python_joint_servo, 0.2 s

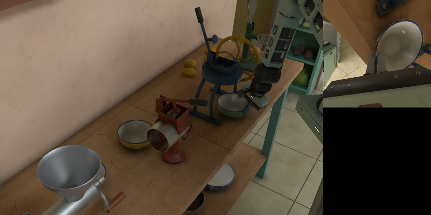R joints 94 66 10 116 1 -16 -123, 285 -572 45, 14 -25 -96, 48 -83 29, 4. Torso joints 904. Camera 846 587 956, -14 -80 -59, -99 16 2
arm.servo_j([1.647, 1.155, 0.173, 2.016, 0.019, -0.281, -2.139])
arm.gripper.move(0.004)
torso.move(0.904)

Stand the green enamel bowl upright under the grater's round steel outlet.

arm.servo_j([1.647, 1.122, 0.174, 2.044, 0.019, -0.276, -2.132])
arm.gripper.move(0.000)
